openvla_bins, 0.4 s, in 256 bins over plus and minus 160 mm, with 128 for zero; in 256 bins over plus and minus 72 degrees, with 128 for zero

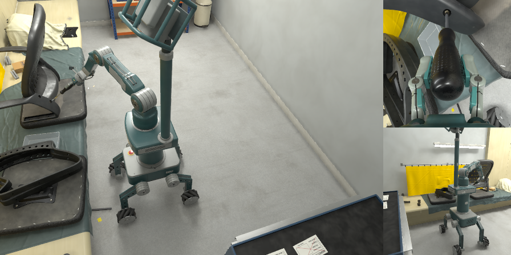R -875 -288 1785, -81 54 23, 17 -16 97, 31. Base. Camera 1569, 9 -65 -75

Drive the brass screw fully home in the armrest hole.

128 127 129 198 81 108 0 128 128 128
